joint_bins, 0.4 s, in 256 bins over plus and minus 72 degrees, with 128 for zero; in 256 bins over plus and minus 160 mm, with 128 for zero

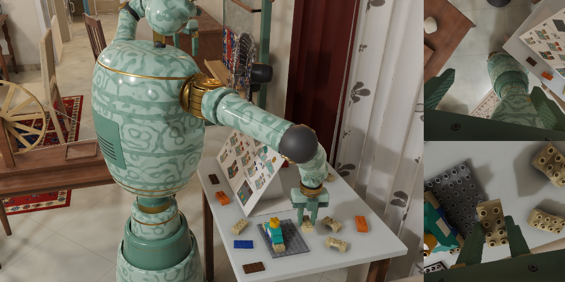R joints 90 91 -126 113 -126 59 -38, 301 -474 74, 0 0 -100, 79 -62 0, 30. L joints 130 54 -84 124 -105 133 -154, 352 221 488, 1 1 -100, 1 -100 -1, 110. Torso joints 334. Base. Camera -568 -1041 932, 56 67 -49, 76 -64 -1

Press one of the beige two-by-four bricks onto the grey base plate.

120 129 123 123 128 113 115 0 128 128 128 128 128 128 128 255 128 128 128 128
